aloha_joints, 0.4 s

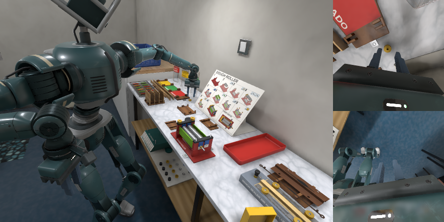R joints 101 96 -100 139 -90 90 28, 270 -346 174, 0 1 -100, 26 -96 -1, 25. L joints 95 90 -122 60 -76 67 -111, 290 705 52, 0 0 -100, 98 21 0, 37. Torso joints 408. Base. Camera 623 -551 597, -34 81 -48, 91 41 4
[1.654, 1.578, -2.123, 1.055, -1.320, 1.165, -1.937, 0.34, 1.758, 1.681, -1.753, 2.432, -1.574, 1.579, 0.488, 0.23, 0.408, 0.000, 0.000, 0.000]

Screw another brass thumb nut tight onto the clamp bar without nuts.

[1.615, 1.554, -2.149, 1.037, -1.271, 1.113, -1.951, 0.34, 1.758, 1.681, -1.753, 2.432, -1.575, 1.579, 0.488, 0.23, 0.408, 0.000, 0.000, 0.000]
